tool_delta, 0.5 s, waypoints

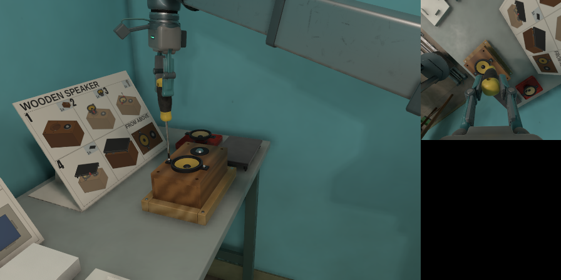R -109 172 703, -7 100 -4, -51 0 86, 32. Base. Camera 466, -1 40 92, 100 1 0

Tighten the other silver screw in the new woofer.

R499500506504500451469 B500501500
